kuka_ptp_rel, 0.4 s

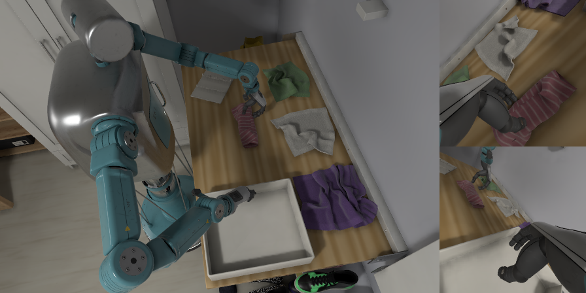R joints 21 91 -57 128 39 -22 41, 340 -318 936, 1 10 -99, 91 42 5, 50, tips 15 14 124, 21 79 125, 4 80 125. L joints 48 17 -53 72 41 -82 35, 484 124 850, -49 0 -87, -87 10 48, 41, tips 15 -20 124, 21 -74 125, 4 -76 125. Torso joints 390. Base. Camera 305 -713 1915, 1 55 -84, 98 -18 -11

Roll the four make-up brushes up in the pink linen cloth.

R: GRIP(50.7)
L: PTP_REL {A1 8.35, A2 -9.84, A3 0.52, A4 -26.81, A5 6.31, A6 -2.53, A7 -12.49}
L: GRIP(35.0)
L: SET_thumb({thumb_x -0.9, thumb_y -1.0, thumb_z 0.1})
L: SET_index({index_x -0.1, index_y 1.8, index_z 0.0})
L: SET_middle({middle_x 0.0, middle_y 0.7, middle_z -1.0})
